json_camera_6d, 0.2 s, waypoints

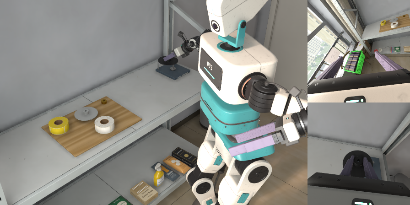R 89 -274 2247, -56 23 79, 68 -41 61, 37. L 237 118 1039, -86 35 37, 34 -16 93, 128. Base. Camera 1904, 0 -83 -56
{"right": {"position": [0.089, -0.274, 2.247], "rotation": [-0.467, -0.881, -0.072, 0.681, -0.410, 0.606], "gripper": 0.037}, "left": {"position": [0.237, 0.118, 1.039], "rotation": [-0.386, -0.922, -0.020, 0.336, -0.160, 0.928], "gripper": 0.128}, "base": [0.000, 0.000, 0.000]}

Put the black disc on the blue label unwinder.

{"right": {"position": [0.111, -0.295, 2.281], "rotation": [-0.470, -0.880, -0.075, 0.682, -0.416, 0.601], "gripper": 0.027}, "left": {"position": [0.237, 0.118, 1.039], "rotation": [-0.386, -0.922, -0.020, 0.336, -0.160, 0.928], "gripper": 0.128}, "base": [0.000, 0.000, 0.000]}
